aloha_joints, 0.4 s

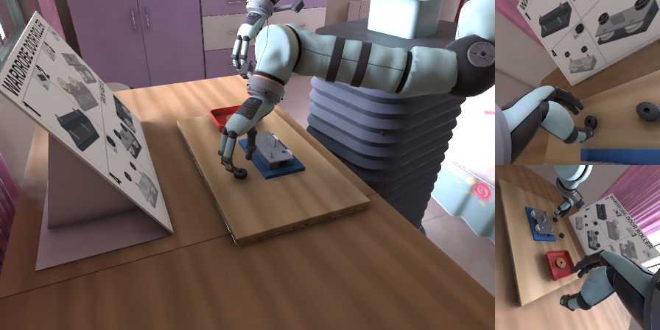R joints 63 58 -81 137 51 -89 110, 375 -115 128, 0 0 -100, 95 31 0, 44, tips 12 11 105, 20 68 105, 5 68 105. L joints 43 24 -42 87 38 -98 97, 560 128 54, 0 0 -100, -95 -30 0, 34, tips 12 -16 104, 20 -62 106, 5 -63 106. Torso joints 254. Base. Camera 838 569 392, -46 -69 -55, -83 56 0
[0.759, 0.421, -0.738, 1.512, 0.665, -1.711, 1.688, 0.42, 0.012, -0.016, 0.104, 0.020, -0.062, 0.106, 0.005, -0.063, 0.106, 1.099, 1.018, -1.415, 2.391, 0.884, -1.553, 1.911, 0.54, 0.012, 0.011, 0.105, 0.020, 0.068, 0.105, 0.005, 0.068, 0.105, 0.254, 0.000, 0.000, 0.000]

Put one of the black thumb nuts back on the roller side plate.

[0.749, 0.413, -0.763, 1.465, 0.621, -1.642, 1.679, 0.42, 0.012, -0.015, 0.104, 0.020, -0.062, 0.106, 0.005, -0.063, 0.106, 1.099, 1.018, -1.415, 2.391, 0.884, -1.553, 1.911, 0.54, 0.012, 0.011, 0.105, 0.020, 0.068, 0.105, 0.005, 0.068, 0.105, 0.254, 0.000, 0.000, 0.000]
